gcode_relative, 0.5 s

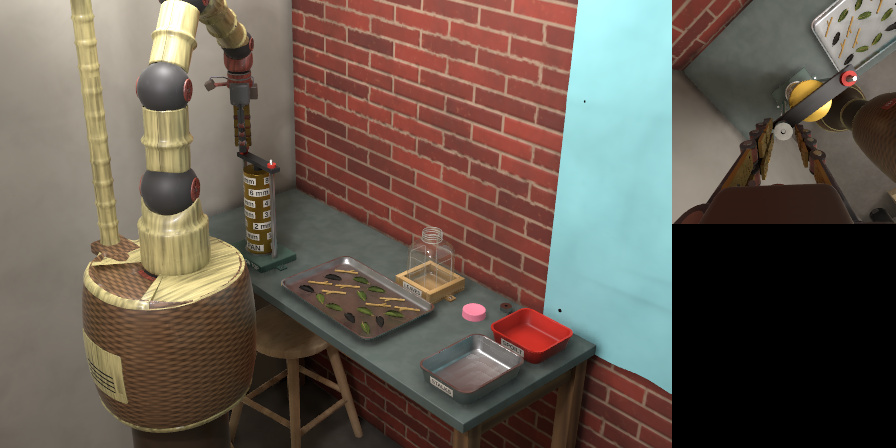R 471 309 1092, 1 0 -100, -63 -77 -1, 35. Base. Camera -989 -1632 2046, 61 65 -45, 73 -68 0

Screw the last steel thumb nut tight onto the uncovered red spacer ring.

G91 G1 X0.8 Y-0.7 Z12.0 A-0.1 B0.1 C-0.5 S40.2
